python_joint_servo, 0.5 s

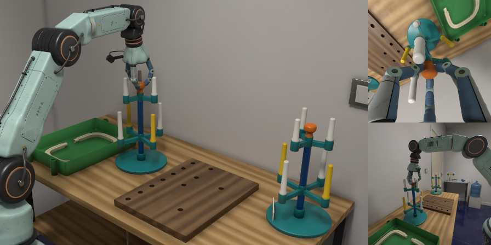R joints 13 24 56 3 80 -19, 578 -128 320, 17 -3 -98, 98 10 17, 26, tips 0 -21 145, 17 11 145, -19 12 145. Torso joints 214. Base. Camera -902 -734 821, 89 26 -38, 29 -96 2
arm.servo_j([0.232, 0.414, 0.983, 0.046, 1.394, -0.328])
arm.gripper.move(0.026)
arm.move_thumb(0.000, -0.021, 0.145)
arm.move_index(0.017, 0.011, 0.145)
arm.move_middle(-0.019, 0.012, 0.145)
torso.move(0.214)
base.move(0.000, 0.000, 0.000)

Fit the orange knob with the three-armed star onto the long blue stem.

arm.servo_j([0.232, 0.425, 1.016, 0.046, 1.358, -0.329])
arm.gripper.move(0.011)
arm.move_thumb(0.000, 0.002, 0.133)
arm.move_index(-0.012, -0.007, 0.125)
arm.move_middle(0.011, -0.006, 0.126)
